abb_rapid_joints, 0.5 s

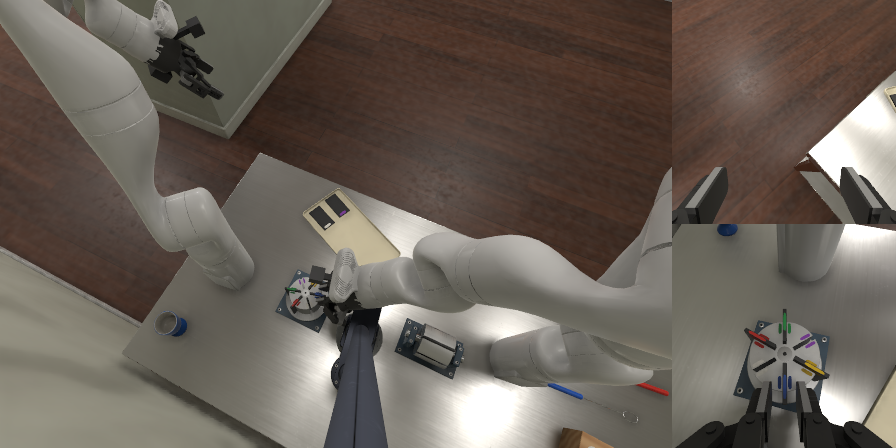R joints 109 26 28 142 44 -25 -36, 50 88 945, -7 54 -84, 99 12 0, 20. L joints -38 19 17 112 -43 67 126, 412 489 1067, 37 -44 -82, -74 -67 2, 85. Camera -102 19 1644, 40 13 -91, 31 -95 0
T_ROB_R: MoveAbsJ [108.5,25.8,27.6,141.9,43.9,-25.1,-36.0], vmax, fine, tool0;
T_ROB_R: g_MoveTo 20.0;
T_ROB_L: MoveAbsJ [-38.3,19.3,16.8,111.8,-43.4,67.1,126.1], vmax, fine, tool0;
T_ROB_L: g_MoveTo 85.4;

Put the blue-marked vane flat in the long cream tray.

T_ROB_R: MoveAbsJ [108.8,28.2,28.4,142.2,42.2,-27.8,-34.4], vmax, fine, tool0;
T_ROB_R: g_MoveTo 0.0;
